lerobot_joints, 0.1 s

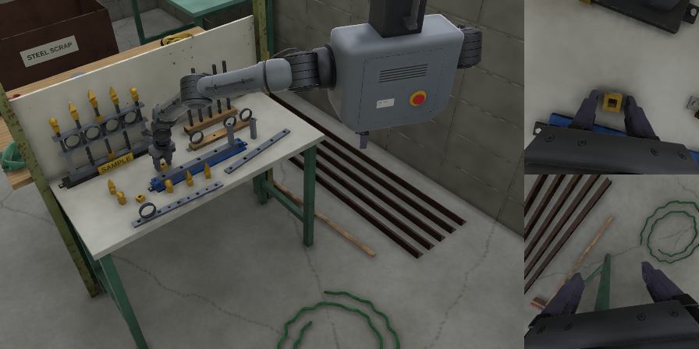R joints 69 23 -113 92 -59 -21 78, 383 -107 13, 0 0 -100, -98 17 0, 94. L joints 58 66 -109 48 -30 12 -61, 414 722 21, 21 14 -97, 54 -84 0, 44. Torso joints 469. Base. Camera -1138 561 1260, 74 -12 -66, -20 -98 -5
{"right_j1.pos": 68.7, "right_j2.pos": 22.6, "right_j3.pos": -113.3, "right_j4.pos": 92.0, "right_j5.pos": -59.0, "right_j6.pos": -20.8, "right_j7.pos": 77.9, "right_grip.pos": 100, "left_j1.pos": 58.4, "left_j2.pos": 66.5, "left_j3.pos": -108.6, "left_j4.pos": 48.5, "left_j5.pos": -30.0, "left_j6.pos": 12.2, "left_j7.pos": -61.0, "left_grip.pos": 46, "t1.pos": 469.1, "forward.pos": 0.0, "left.pos": 0.0, "turn_left.pos": 0.0}

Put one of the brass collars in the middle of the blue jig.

{"right_j1.pos": 68.7, "right_j2.pos": 22.6, "right_j3.pos": -113.3, "right_j4.pos": 92.0, "right_j5.pos": -59.0, "right_j6.pos": -20.8, "right_j7.pos": 77.9, "right_grip.pos": 100, "left_j1.pos": 58.4, "left_j2.pos": 66.5, "left_j3.pos": -108.6, "left_j4.pos": 48.5, "left_j5.pos": -30.0, "left_j6.pos": 12.2, "left_j7.pos": -61.1, "left_grip.pos": 4, "t1.pos": 469.1, "forward.pos": 0.0, "left.pos": 0.1, "turn_left.pos": 0.0}
